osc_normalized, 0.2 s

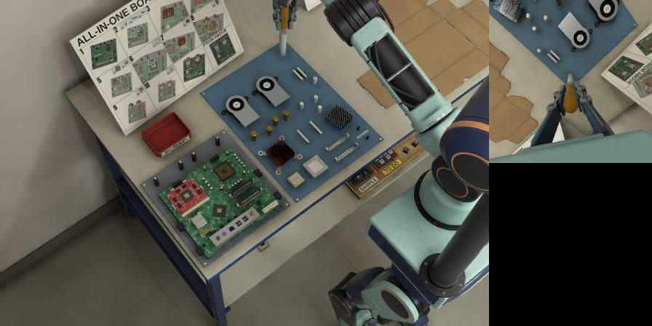R 683 -86 139, -1 2 -100, 50 87 1, 18. Base. Camera -184 678 1521, 38 -27 -88, -61 -80 -2

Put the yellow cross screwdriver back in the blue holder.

[0.002, -0.001, -0.103, 0.000, 0.000, 0.000, 1.00, 0.000, 0.000, 0.000]
